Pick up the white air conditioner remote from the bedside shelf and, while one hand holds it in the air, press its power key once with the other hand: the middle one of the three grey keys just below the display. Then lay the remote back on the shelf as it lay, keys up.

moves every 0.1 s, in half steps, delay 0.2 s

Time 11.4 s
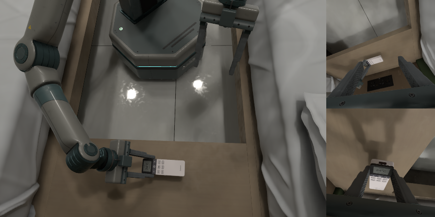C569 R477700269561579497506499600053e397632345 L527637331484585450595500469090e598593423

R502528501
hold
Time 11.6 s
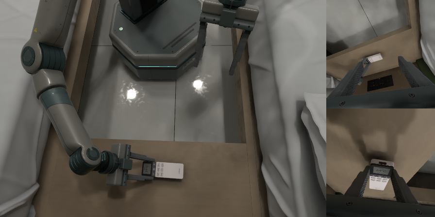C569 R476706267561579497507499600053e399635345 L527637331484585450595500469090e598593423

hold
R498500503
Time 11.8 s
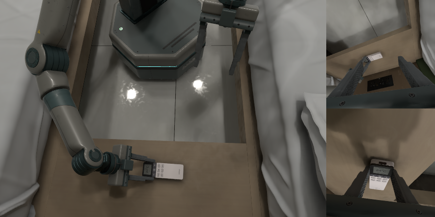C569 R476710267561579496507499600053e401637346 L527637331484585450595500469090e598593423

hold
hold
